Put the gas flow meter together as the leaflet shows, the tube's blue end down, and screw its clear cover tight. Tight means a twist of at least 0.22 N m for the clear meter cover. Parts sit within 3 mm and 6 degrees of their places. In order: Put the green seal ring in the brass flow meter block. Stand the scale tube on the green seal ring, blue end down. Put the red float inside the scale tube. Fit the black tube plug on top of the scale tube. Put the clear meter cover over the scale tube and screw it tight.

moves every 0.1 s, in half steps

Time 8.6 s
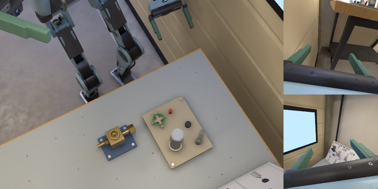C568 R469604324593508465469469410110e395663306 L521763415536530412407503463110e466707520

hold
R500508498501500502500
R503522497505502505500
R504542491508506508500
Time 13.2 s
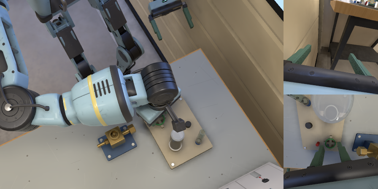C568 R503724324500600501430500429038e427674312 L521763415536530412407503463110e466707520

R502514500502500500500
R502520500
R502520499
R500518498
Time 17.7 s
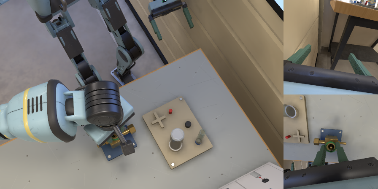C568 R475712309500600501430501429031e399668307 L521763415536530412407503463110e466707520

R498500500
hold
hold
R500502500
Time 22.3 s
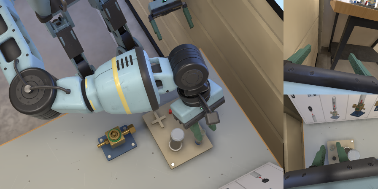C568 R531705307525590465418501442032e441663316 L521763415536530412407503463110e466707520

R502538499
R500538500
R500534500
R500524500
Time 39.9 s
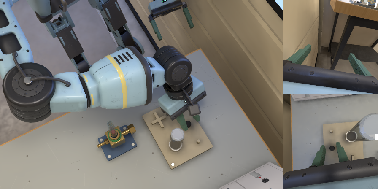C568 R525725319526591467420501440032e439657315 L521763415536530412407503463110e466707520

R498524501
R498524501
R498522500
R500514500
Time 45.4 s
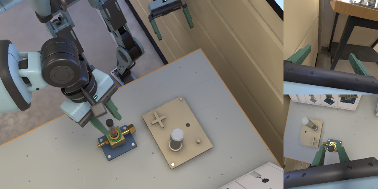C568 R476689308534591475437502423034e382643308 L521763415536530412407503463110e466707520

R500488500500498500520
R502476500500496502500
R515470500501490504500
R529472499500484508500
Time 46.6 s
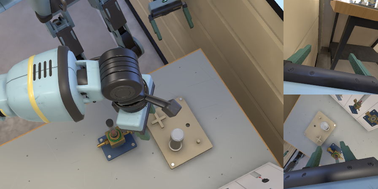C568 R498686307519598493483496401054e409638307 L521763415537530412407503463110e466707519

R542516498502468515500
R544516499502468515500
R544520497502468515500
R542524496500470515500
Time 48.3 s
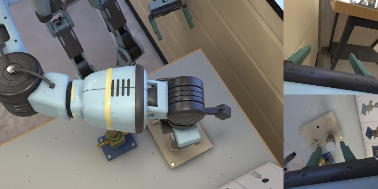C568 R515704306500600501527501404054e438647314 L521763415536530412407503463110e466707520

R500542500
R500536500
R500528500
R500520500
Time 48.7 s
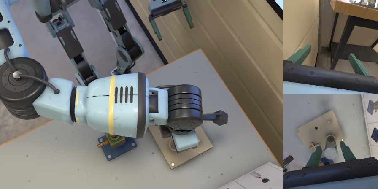C568 R514712306500600501527501404054e438651314 L521763415536530412407503463110e466707520

hold
hold
hold
R500500500500500500460
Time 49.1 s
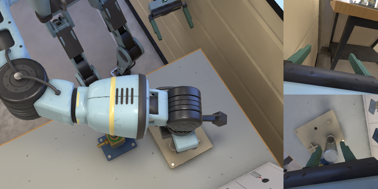C568 R515713306500600501527501404054e438651314 L521763415536530412407503463110e466707520

R500500500500500500460
R500500500500500500460
R500500500500500500467
hold
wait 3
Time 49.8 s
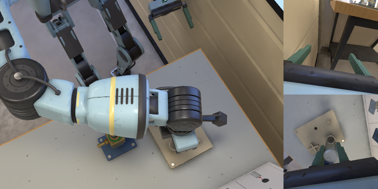C568 R515713306500600501527501404032e438651314 L521763415536530412407503463110e466707520

R500490500500496500500
R500476500500492500500
R498458501500482500500
R494448500500470500500
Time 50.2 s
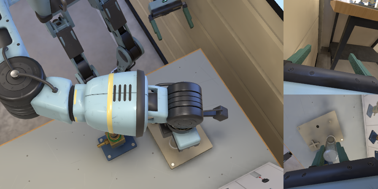C568 R514707306500600501537501407032e438649314 L521763415536530412407503463110e466707519

R490436499500456500500
R485434500500448502500
R481432501500444502500
R477436500500442500500
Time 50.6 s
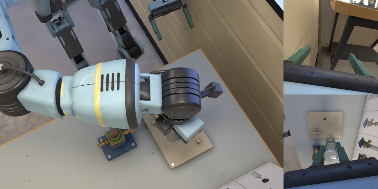C568 R511693306500600501569501428032e435643313 L521763415536530412407503463110e466707519

R471440501500440500500
R467446502501440502500
R466450504501440502500e470472495
R463450501500440500500
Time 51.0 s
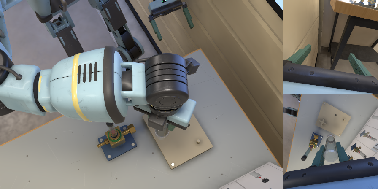C568 R504681307500600501594500465032e429637312 L521763415536530412407503463110e466707520

R458456502500440500500
R456458503500440500500
R451460504501440502500
R450460504501440502500
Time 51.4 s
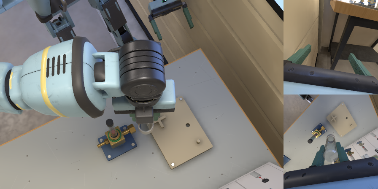C568 R494672307500600501600500509032e420634310 L521763415536530412407503463110e466707520

R446462503500440500500
R444464502500442500500e448480495
R441466504500448500500e446470503
R445472505501454502500e448478501
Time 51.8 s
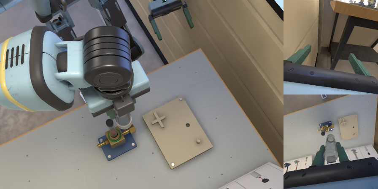C568 R482665308501600501588499548032e409629309 L521763415536530412407503463110e466707519

R451490504501462502500
R460498502500470500500
R475516500500482500500
R490516499500490500500
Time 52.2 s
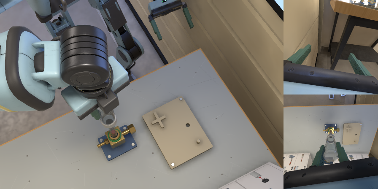C568 R475665309501600501577499564032e401630308 L521763415536530412407503463110e466707519

R498510501
hold
hold
hold
R501506502
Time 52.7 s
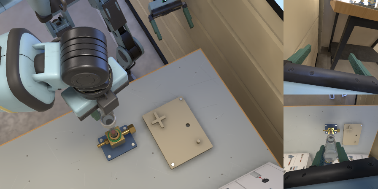C568 R475666309500600501576499565032e400631308 L521763415536530412407503463110e466707519

R501514502
R501524502
R501532502
R500542502
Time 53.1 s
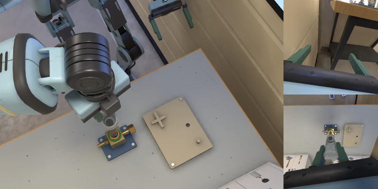C568 R475672309500600501576499565032e400633308 L521763415536530412407503463110e466707519

R500552502
R500556500
R500556500500498500500
R500552500
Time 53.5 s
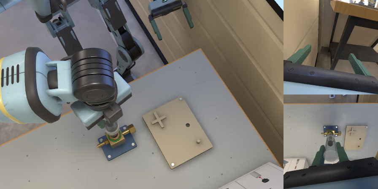C568 R475684310500600501576499565032e399639307 L521763415536530412407503463110e466707519

R500544502e499516498
R500536500e496506499
R500528500e496506499
R500520500e496508499
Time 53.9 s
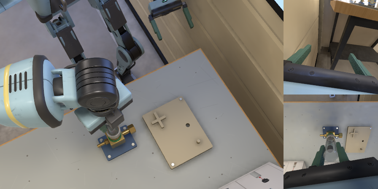C568 R475692310500600501576499565032e398642306 L521763415536530412407503463110e466707520

R500512500e498506500
R500506500e498504500
hold
hold
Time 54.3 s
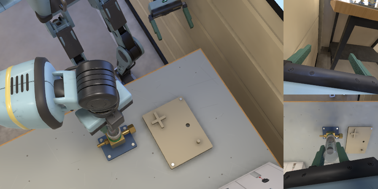C568 R475693310500600501576499565032e398643306 L521763415536530412407503463110e466707519

hold
R499502498
R499506498
R499508498
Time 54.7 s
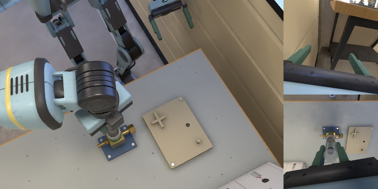C568 R475694309500600501576499565032e398643306 L521763415536530412407503463110e466707520

R500508500
R500506500
R500506500
R500504500
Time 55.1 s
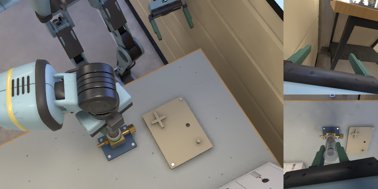C568 R475695309500600501576499565032e398644306 L521763415536530412407503463110e466707520

R500504500
hold
hold
R500502502500526500500
R500502502500556500500
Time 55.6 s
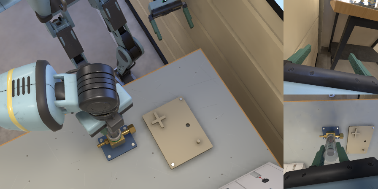C568 R475695309500600501580499560032e398644306 L521763415536530412407503463110e466707520

R500502502500584500500
R500502502500600500500e502494500
R498502501500608500500
R498502501500610500500
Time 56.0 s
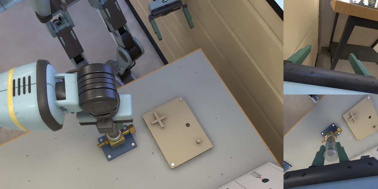C568 R475695309500600501600500496032e398643306 L521763415537530412407503463110e466707520

R498502501500610500500e498490501
R498502501500608500500
R498502501500610500500
R498502501500610500500
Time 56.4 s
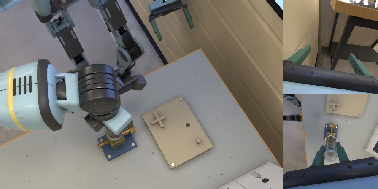C568 R475695309500600501566501425032e398642306 L521763415536530412407503463110e466707520

R498502501500610500500e498490501
R498502501500610500500
R496502501500608500500
R496502501500608500500
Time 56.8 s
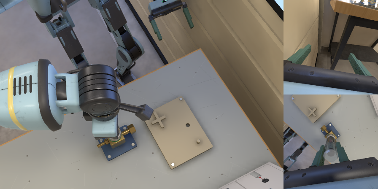C568 R475695309500600501493501400032e398640306 L521763415536530412407503463110e466707520

R495502503498610500500e500490502
R495502503498610500500
R497502503500610500500
R497502503500608502500
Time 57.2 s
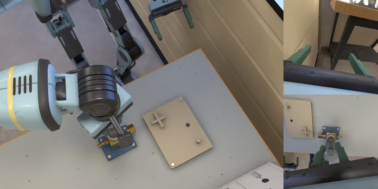C568 R475695309500600502423501437032e398639307 L521763414536530412407503463110e466707520

R497502503500608502500e500488502
R497502503500610502500
R497502503500610502500
R497502503500608502500
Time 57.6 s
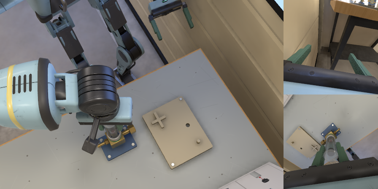C568 R475695309500600501401500511032e398637307 L521763414536530412407503463110e466707520

R497502503500610502500e501486502
R497502503500606502500
R497502503500592502500
R497502503500570502500
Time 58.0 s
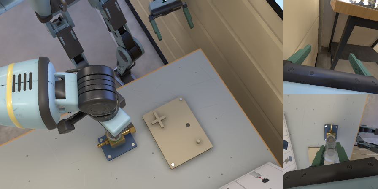C568 R475695309501600501435499576032e398635307 L521763415536530412407503463110e466707520

R499502504500540502500
hold
hold
R499502504500500502500
hold
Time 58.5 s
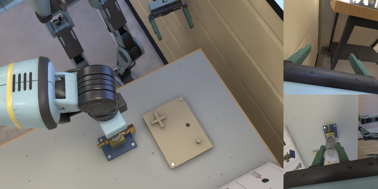C568 R475695309500600501450499586032e398635307 L521763414536530412407503463110e466707520

R499502504500500502513
hold
hold
hold
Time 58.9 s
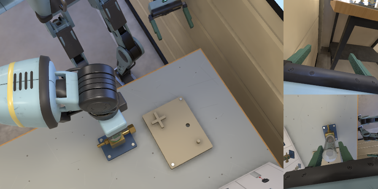C568 R475696310500600501450499586045e398635307 L521763415536530412407503463110e466707520

R500500498500496500500
R500500498500472500500
R500500500500444500500
R500500500500416500500e500500500
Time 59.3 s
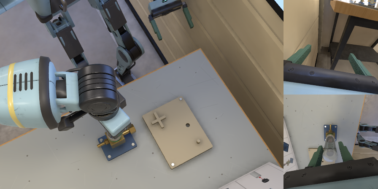C568 R475696310500600501427499569045e398636307 L521763415536530412407503463110e466707520

R500500500500398500500
R500498500500390500500
R500500500500386500500
R500500498500386500500
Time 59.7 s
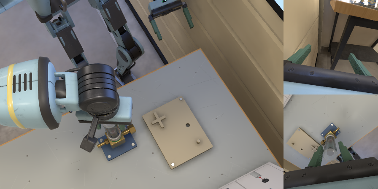C568 R475696309500600501400500494045e398637307 L521763415536530412407503463110e466707520

R500500500502388500500e502508499
R500500500500390500500
R500500500500386500500
R498500500500388500500e498504500
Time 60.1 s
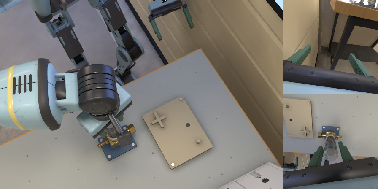C568 R475696309500600501437501422045e398639306 L521763415536530412407503463110e466707520

R500500498500388500500
R500500500500386500500
R500502500502388500500
R500498500500388500500
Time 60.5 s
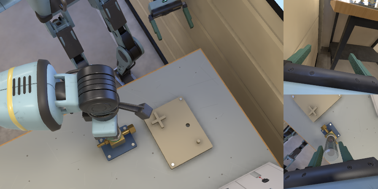C568 R475695309500600501515501401045e398641306 L521763415536530412407503463110e466707519

R500500500500388500500e500500500
R500500500500386500500
R502498500500388500500
R500502500500388500500
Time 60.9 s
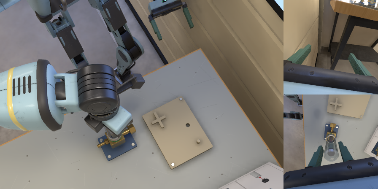C568 R475695309500600501583501445045e398642306 L521763415536530412407503463110e466707519

R500500500500388500500
R500500500500388502500e504504499
R500498500500388502500
R500500500502388500500
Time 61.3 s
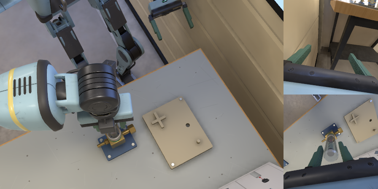C568 R475695309500600501597500524045e398644306 L521763415537530412407503463110e466707520

R500500500502386500500e500502500
R500500498500388500500
R502498499500390500500
R500502500500406500500
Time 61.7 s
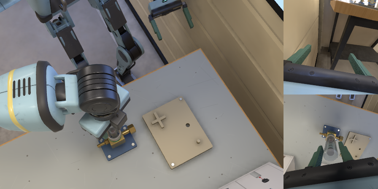C568 R475695309500600501549499587045e398645306 L521763415536530412407503463110e466707519

R500500500500428500500
R498500500500460500500
hold
R500500500500498500500
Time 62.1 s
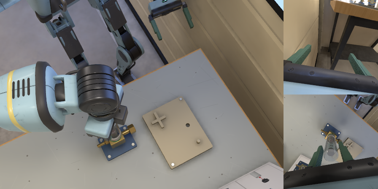C568 R475695309500600501526499597045e398646306 L521763415536530412407503463110e466707519

hold
R502500500500500500460
R500500500500500500460
R500500500500500500460
hold
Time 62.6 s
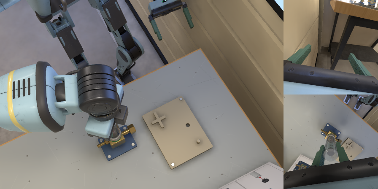C568 R475695309500600501525499597032e398646306 L521763415536530412407503463110e466707519

R500500500500504500500
R500500500500528500500e502492500
R500500500500556500500
R500500500500584500500
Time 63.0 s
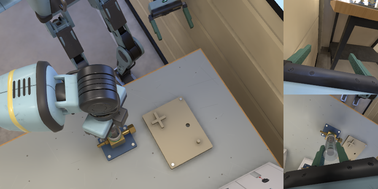C568 R475695309500600501545499589032e398645306 L521763415536530412407503463110e466707520

R500500500500602500500
R500500500500610500500e498488501
R500500500500614500500
R500500500500614500500
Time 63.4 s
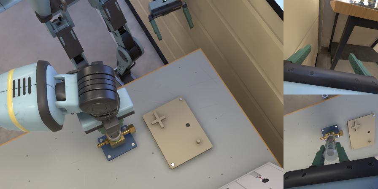C568 R475695309500600501595500531032e398643306 L521763415536530412407503463110e466707520

R500500500500612500500
R500500500500612500500
R500500500500614500500e498488501
R500500500500614500500
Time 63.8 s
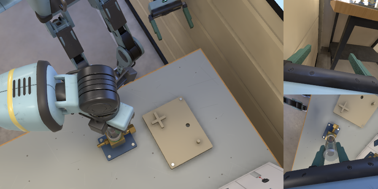C568 R475695309500600501587501451032e398642306 L521763415537530412407503463110e466707520

R500500500500612500500
R500500500500614500500
R500500500500614500500e498490501
R500500500500612500500
